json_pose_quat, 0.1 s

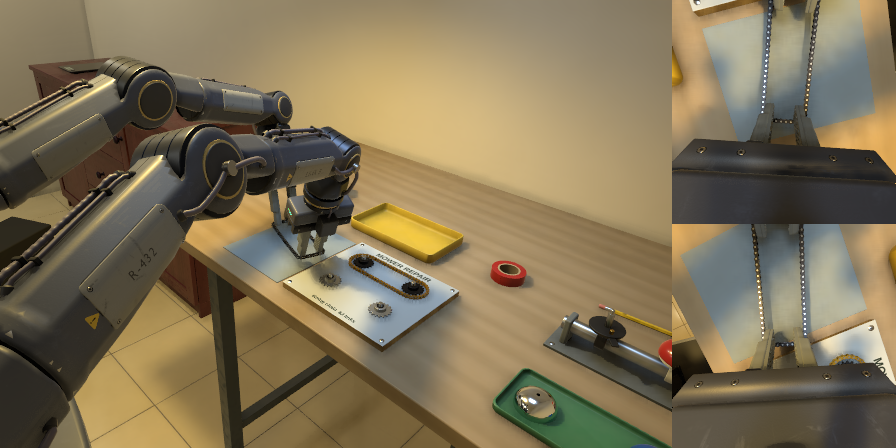R 618 193 37, 5 34 -94, 99 -16 -1, 23. L 641 321 36, -6 -34 -94, -99 17 0, 25. Camera 168 -481 510, 53 71 -46, 81 -59 4
{"right": {"position": [0.618, 0.193, 0.037], "rotation": [0.117, -0.749, -0.639, -0.131], "gripper": 0.023}, "left": {"position": [0.641, 0.321, 0.036], "rotation": [0.135, 0.635, -0.752, 0.115], "gripper": 0.025}}

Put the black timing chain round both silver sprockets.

{"right": {"position": [0.619, 0.150, 0.062], "rotation": [0.117, -0.727, -0.665, -0.125], "gripper": 0.026}, "left": {"position": [0.633, 0.282, 0.062], "rotation": [0.130, 0.662, -0.729, 0.115], "gripper": 0.026}}
